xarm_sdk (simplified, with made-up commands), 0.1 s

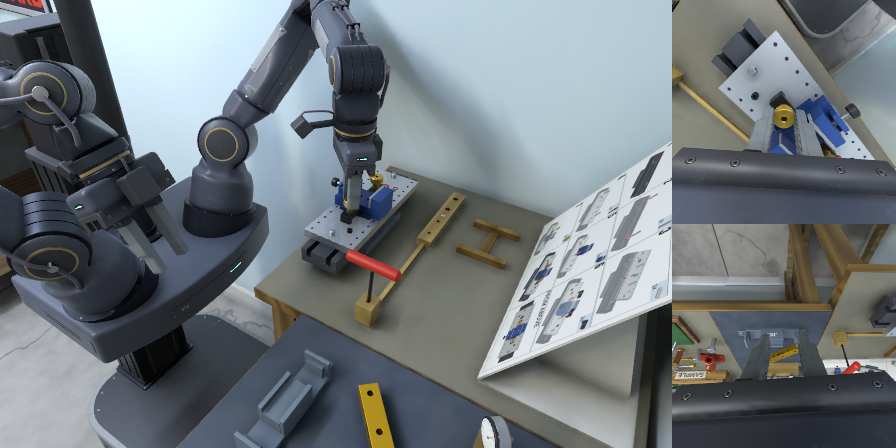R 315 -172 160, 49 5 -87, -11 99 0, 30. L 404 146 106, 0 0 -100, -69 72 0, 23. Base. Camera 729 -432 547, -42 68 -60, 84 54 2
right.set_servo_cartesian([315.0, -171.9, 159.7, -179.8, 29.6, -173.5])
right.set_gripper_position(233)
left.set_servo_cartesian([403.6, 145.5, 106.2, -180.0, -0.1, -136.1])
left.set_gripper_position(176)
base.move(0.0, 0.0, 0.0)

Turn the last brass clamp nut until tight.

right.set_servo_cartesian([315.0, -172.0, 159.7, -179.9, 29.7, -173.5])
left.set_servo_cartesian([403.4, 145.2, 105.6, -179.5, 0.5, -160.5])
left.set_gripper_position(292)
base.move(0.0, 0.1, 0.0)
